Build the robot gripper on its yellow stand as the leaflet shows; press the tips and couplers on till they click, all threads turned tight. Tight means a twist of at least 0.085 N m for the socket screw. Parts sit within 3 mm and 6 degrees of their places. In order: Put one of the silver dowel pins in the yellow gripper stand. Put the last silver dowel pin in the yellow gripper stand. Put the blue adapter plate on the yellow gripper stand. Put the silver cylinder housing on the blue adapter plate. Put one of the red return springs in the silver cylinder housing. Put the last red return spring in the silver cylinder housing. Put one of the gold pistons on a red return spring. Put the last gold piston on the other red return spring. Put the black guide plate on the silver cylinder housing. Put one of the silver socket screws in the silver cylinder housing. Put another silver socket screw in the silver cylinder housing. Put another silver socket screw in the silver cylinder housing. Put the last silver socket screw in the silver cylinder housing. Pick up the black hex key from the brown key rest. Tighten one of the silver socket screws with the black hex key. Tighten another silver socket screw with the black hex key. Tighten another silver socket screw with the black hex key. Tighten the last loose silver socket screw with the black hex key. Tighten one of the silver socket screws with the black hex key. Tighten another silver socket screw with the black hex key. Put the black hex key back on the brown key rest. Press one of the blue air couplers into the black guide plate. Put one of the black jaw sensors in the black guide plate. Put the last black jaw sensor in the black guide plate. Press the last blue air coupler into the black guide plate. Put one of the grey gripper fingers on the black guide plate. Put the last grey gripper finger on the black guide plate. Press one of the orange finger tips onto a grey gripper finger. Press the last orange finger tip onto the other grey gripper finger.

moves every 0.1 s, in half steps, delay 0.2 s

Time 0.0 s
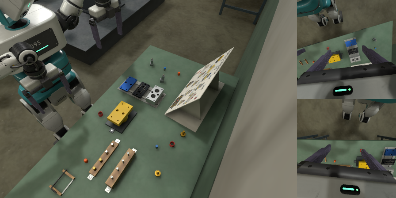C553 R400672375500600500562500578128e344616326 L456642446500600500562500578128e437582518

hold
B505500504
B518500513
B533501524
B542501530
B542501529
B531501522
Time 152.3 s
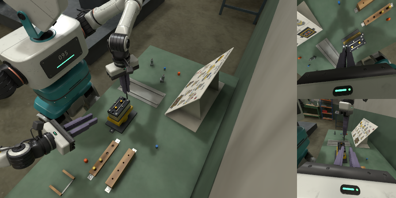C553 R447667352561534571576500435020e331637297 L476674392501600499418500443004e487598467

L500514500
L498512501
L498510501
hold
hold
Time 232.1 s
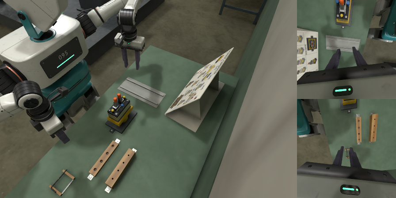C553 R421671330500600500570500428024e357618295 L481671431500600500404500527050e486611506

L500502500
hold
hold
hold
hold
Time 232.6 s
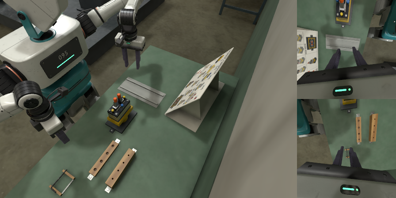C553 R421671330500600500570500428024e357618295 L482671431500600500404500527050e486611506

hold
hold
hold
hold
hold
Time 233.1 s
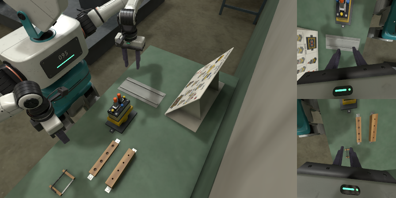C553 R421671330500600500570500428024e357618295 L482671431500600500404500527050e486611506

hold
hold
hold
hold
hold
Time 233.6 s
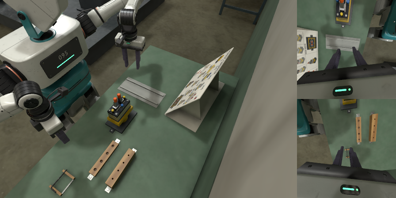C553 R421671330500600500570500428024e357618295 L482671431500600500404500527050e486611506

done
